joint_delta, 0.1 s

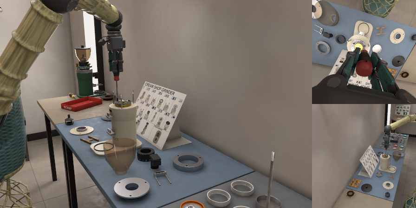R joints 150 29 52 106 -42 -79 55, 626 -75 399, 1 1 -100, 1 100 1, 30. Torso joints 508. Base. Camera 151 -1365 594, 46 85 -27, 88 -48 -1

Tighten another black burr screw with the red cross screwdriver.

R543464437501546536729470 B500500500
